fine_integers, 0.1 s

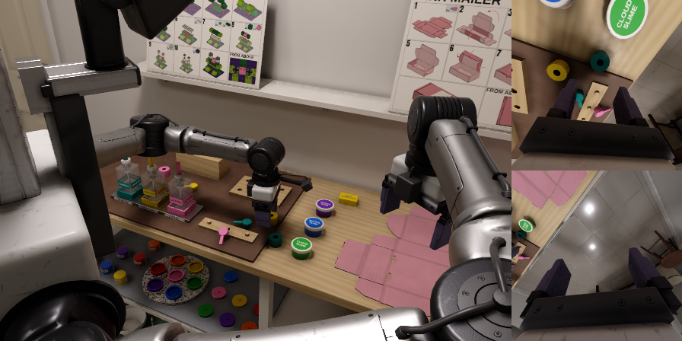R 561 -187 327, 0 0 -100, 0 -100 0, 94. L 531 214 91, 1 -2 -100, -71 -70 1, 60. Base. Camera 70 -513 728, 44 74 -51, 87 -50 1
56056,-18725,32675,31403,-3,10,9400,53102,21434,9119,28820,-12044,343,5966,0,0,0

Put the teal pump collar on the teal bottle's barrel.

56036,-18722,32658,31411,-2,7,9400,54970,19151,6220,27864,-14308,99,5966,-1,8,-4
